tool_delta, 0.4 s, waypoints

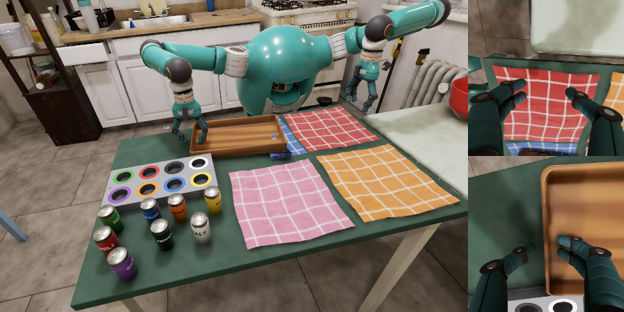R -172 454 690, -1 100 1, 100 1 7, 34, tips 0 -26 146, 12 25 146, -12 25 146. L 413 402 786, 0 100 -1, 21 -1 -98, 61, tips 0 40 145, 12 -39 147, -12 -39 147. Base. Camera 480, -4 61 79, 100 6 0

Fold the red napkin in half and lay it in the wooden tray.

R500500500500500500486t500508500i500494500m500494500 L499500500500500501501t500501500i500500500m500500500 B500500500
